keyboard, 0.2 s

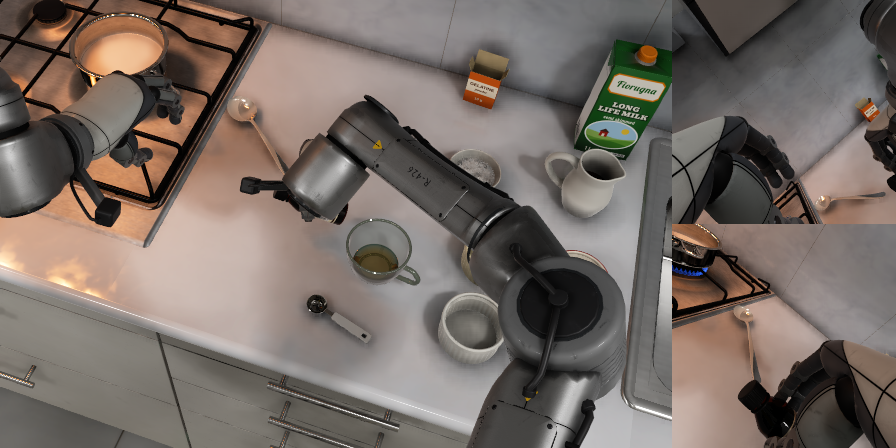R 18 895 652, -4 100 4, 12 -3 99, 31, tips 15 27 134, 25 73 135, 6 74 135, -11 72 131. L -173 724 617, 18 88 43, -43 47 -77, 39, tips 14 -23 134, 25 -78 135, 7 -78 135, -10 -44 71. Camera 1867, 5 82 56, 100 -6 0

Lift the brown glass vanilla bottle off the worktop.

R> a10 r14 s10 i2 e1 j8 x15
